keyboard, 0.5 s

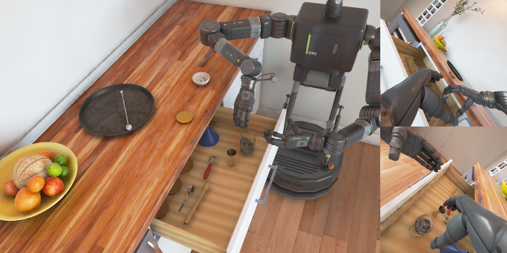R 162 1042 1046, 0 100 0, -35 0 -94, 92, tips 15 -7 124, 21 100 126, 4 100 125, -13 101 122, -28 100 105. L 266 980 931, -57 0 82, 82 0 57, 96, tips 15 12 123, 21 -106 124, 4 -107 125, -12 -107 122, -28 -105 102. Camera 1254, -6 71 70, 100 9 0

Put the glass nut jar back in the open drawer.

R> a1
